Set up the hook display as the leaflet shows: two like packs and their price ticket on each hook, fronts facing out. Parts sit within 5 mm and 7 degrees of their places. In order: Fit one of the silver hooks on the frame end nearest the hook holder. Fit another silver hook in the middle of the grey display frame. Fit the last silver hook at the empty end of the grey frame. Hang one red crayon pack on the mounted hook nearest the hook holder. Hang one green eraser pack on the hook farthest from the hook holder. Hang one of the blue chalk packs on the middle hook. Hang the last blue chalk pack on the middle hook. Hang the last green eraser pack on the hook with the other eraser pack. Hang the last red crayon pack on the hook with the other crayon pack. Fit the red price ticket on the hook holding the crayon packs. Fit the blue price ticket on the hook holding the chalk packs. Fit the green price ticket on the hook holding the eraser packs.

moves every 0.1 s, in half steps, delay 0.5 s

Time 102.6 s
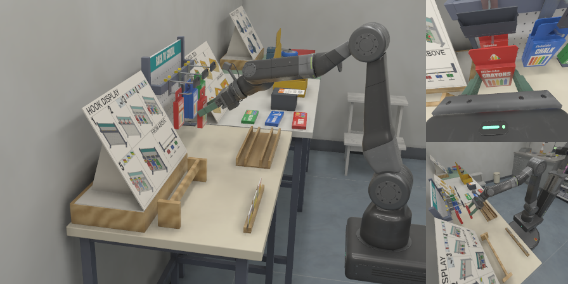C520 R488638682419555519523500597068e606568622

R502498502
hold
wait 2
R492498502
R484498504
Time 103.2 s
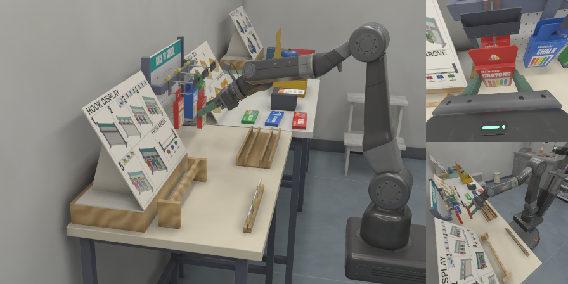C520 R488638682418555519523501597068e606568622

R476498506
R474498506
R472500506
R474500506
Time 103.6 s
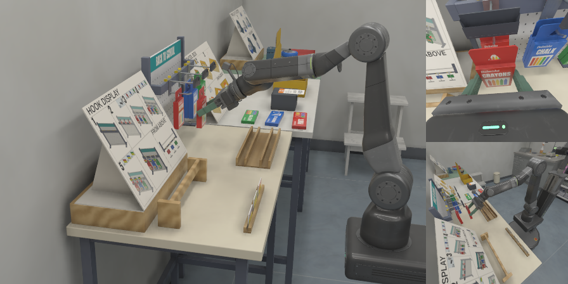C520 R488638682418555519523501597068e606568622

R474502506
R476504504
R478502504
R480500504
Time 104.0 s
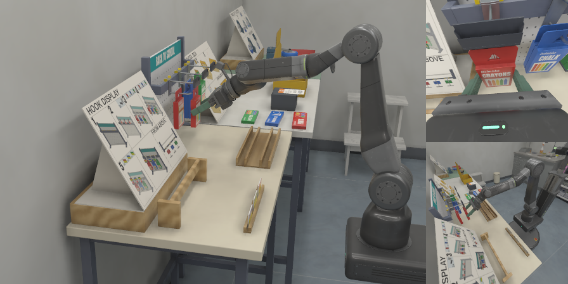C520 R482638684419555519523501597068e602569623

R484500502
R490502500
R498504500
R502506500
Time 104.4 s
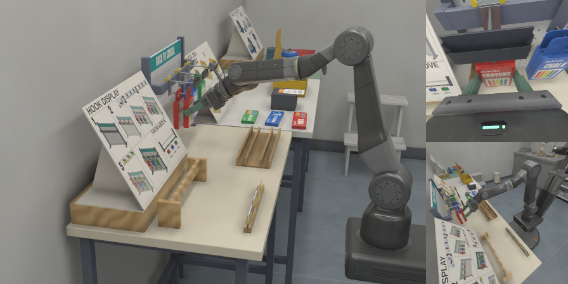C520 R477639685419555519523501597068e597571625

R502506500
hold
R502500498
hold
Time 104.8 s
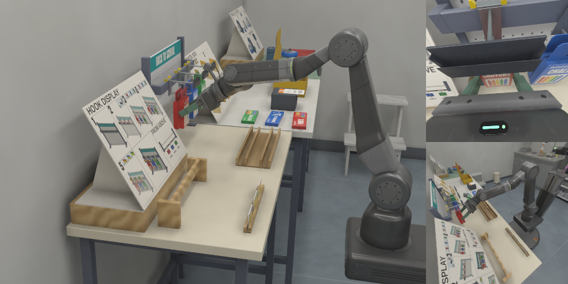C520 R473640686419555519523501597068e593573627

R502500498500500500512
hold
hold
hold
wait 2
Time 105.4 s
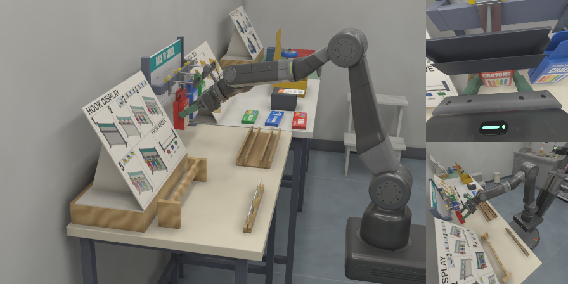C520 R473641686418555519523501597068e593573627

R506496498
R526496494
R550496489
R576494483
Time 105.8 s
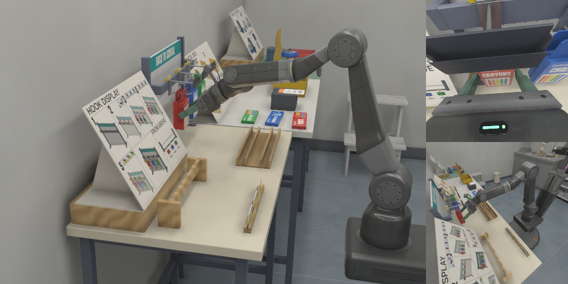C520 R473641686418555519523501597080e593573627

R592494473504498498500
R593492455518488492500
R581492437534476486493
R563490419554460479500
R549490407572446473500
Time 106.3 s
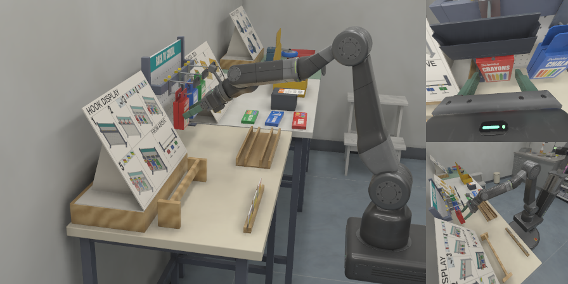C520 R478641685418554519523500597080e597571625

R543494403578438473500
R543502403578436473497
R547514407576436475500
R549524409576436477500
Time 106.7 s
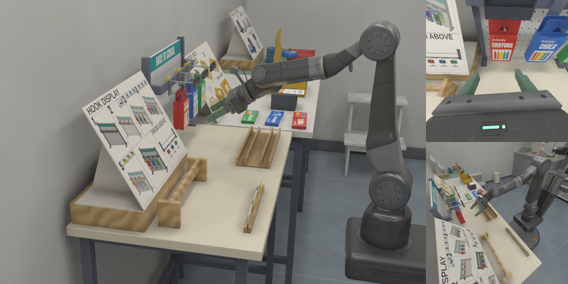C520 R497639675419556519514486598080e615566617

R553534415576434479500
R553540417576434481500
R553544419574434481500
R555548421574432481500
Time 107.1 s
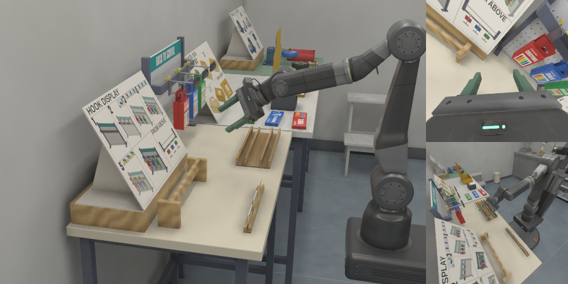C520 R506638657423561518473442577072e630564610

R555552425574432481500
R553554427576432483500
R553556429576432483500
R551554433572436483500
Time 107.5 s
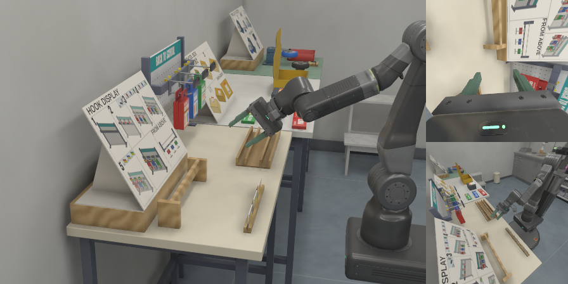C520 R518645635425564519435424502072e641565610

R541542447558448485500
R526530464542462489500
R512516482522478494500
hold
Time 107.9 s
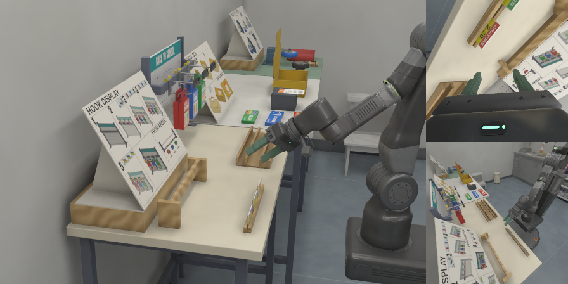C520 R529654620426565518440448439072e647566612

hold
hold
hold
hold
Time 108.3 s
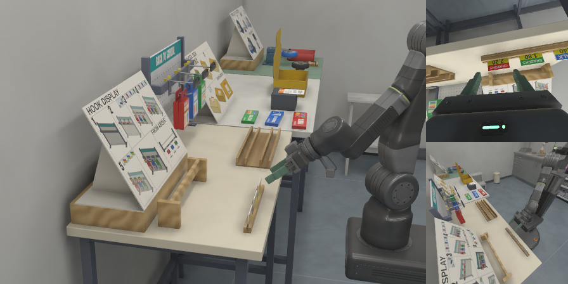C520 R539665606426564518474497403072e646566614

R496502502
hold
hold
hold
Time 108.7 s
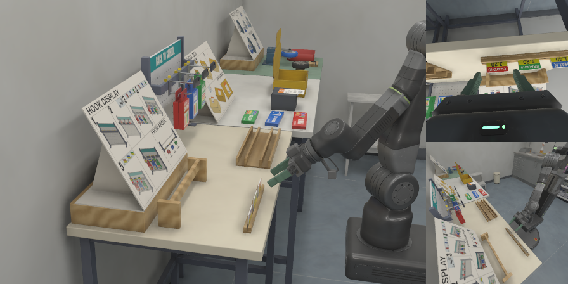C520 R540666606426565517477500403072e646566614

R482510504
R466520508
R460526507
R466522508500500500493
R480514506
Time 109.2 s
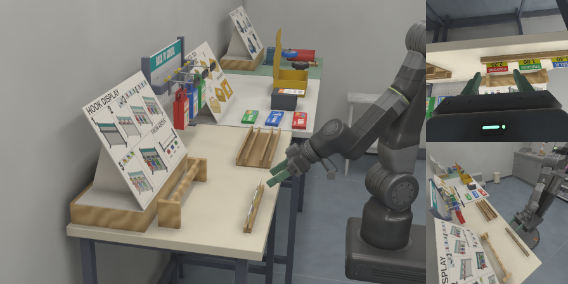C520 R539666606426565517477500403072e645565614

R492504502
R498500500
R500500500500500500493
hold
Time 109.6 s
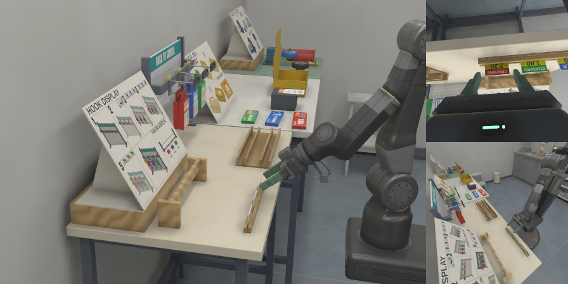C520 R534669607426565518477500403072e636565611

R500500500500500500493
hold
hold
R498476500
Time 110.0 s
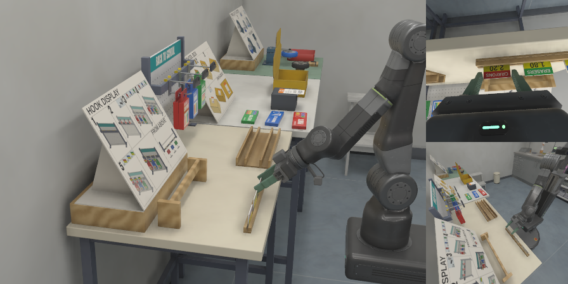C520 R531671608426565518477500403065e631564610

R498452502
R496438508
R490436512
R482434518
